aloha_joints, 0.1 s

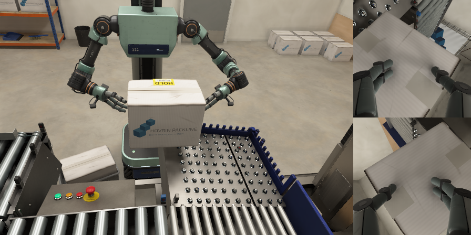R joints 10 27 114 86 -71 161, 520 -134 954, 38 87 -31, -54 -6 -84, 74, tips 0 -42 145, 12 47 146, -12 51 146. L joints 7 49 104 -72 64 -29, 528 244 944, 40 -85 -35, 59 -5 81, 80, tips 0 49 145, 12 -47 147, -12 -48 146. Torso joints 616. Camera 1452 -63 1613, -77 15 -62, 14 99 7
[0.114, 0.855, 1.820, -1.249, 1.112, -0.514, 0.63, 0.000, 0.049, 0.145, 0.012, -0.047, 0.147, -0.012, -0.048, 0.146, 0.169, 0.477, 1.991, 1.502, -1.244, 2.808, 0.58, 0.000, -0.042, 0.145, 0.012, 0.047, 0.146, -0.012, 0.051, 0.146, 0.616]

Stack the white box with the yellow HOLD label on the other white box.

[0.127, 0.717, 1.942, -1.440, 1.131, -0.359, 0.62, 0.000, 0.053, 0.145, 0.012, -0.047, 0.147, -0.012, -0.037, 0.148, 0.125, 0.616, 1.966, 1.651, -1.161, 2.733, 0.61, 0.000, -0.048, 0.145, 0.012, 0.047, 0.147, -0.012, 0.047, 0.146, 0.616]
